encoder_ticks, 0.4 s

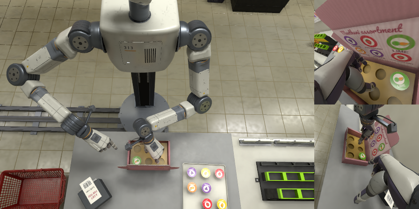R joints 22 62 -45 122 67 -51 -15, 410 -193 963, 0 0 -100, 50 87 0, 72, tips 15 -12 123, 15 106 124, 6 44 75, -10 40 66, -21 39 60. L joints 28 12 -65 99 -7 -104 104, 477 35 890, 8 -9 -99, -73 -68 0, 38, tips 15 -10 124, 15 -82 125, 6 -43 74, -10 -40 66, -21 -39 59. Torso joints 835. Base. Camera 635 17 1987, -38 5 -92, 4 100 4
2297,2756,1534,3435,2806,1464,1877,72,15,-12,123,15,106,124,6,44,75,-10,40,66,-21,39,60,2372,2190,1313,3175,1971,868,3230,38,15,-10,124,15,-82,125,6,-43,74,-10,-40,66,-21,-39,59,835,0,0,2048

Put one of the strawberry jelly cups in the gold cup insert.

2298,2755,1534,3435,2805,1462,1878,72,15,-12,123,16,106,124,6,43,75,-10,40,67,-21,39,60,2356,2366,1392,3326,2049,881,3179,38,15,-10,124,15,-82,125,6,-43,74,-10,-40,66,-21,-39,59,835,0,0,2048
